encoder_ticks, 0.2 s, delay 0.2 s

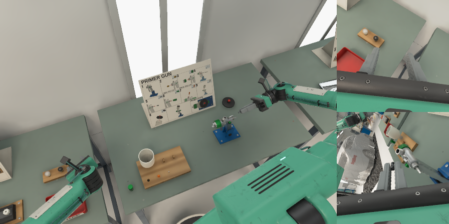R joints 5 90 -38 95 -7 67 -71, 440 -441 244, 20 94 -26, 60 -33 -73, 8. L joints 101 58 -124 121 26 -66 -78, 618 330 258, 74 19 -64, 25 -97 0, 53. Torso joints 817. Base. Camera 114 189 1180, 46 -29 -84, -55 -84 -1
2101,3068,1616,3128,1966,2810,1238,8,3193,2713,636,3430,2343,1301,1161,53,817,0,0,2048

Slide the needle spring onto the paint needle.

2120,2906,1598,2916,1971,2994,1345,5,3193,2713,636,3430,2343,1301,1161,53,817,0,0,2048
